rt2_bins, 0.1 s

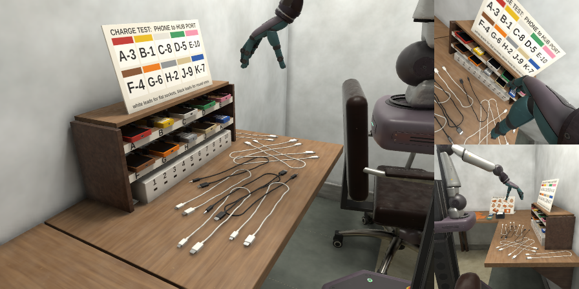R 465 54 341, 0 0 -100, 100 0 0, 96, tips 15 -12 123, 21 106 124, 4 106 125, -13 107 122, -28 104 102. Base. Camera 183 989 479, 40 -84 -37, -91 -41 -5

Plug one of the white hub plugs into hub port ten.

0 129 129 128 128 128 128 0 128 128 128 128 128 128 128 128 128 128 128 128 128 128 128 142 141 128
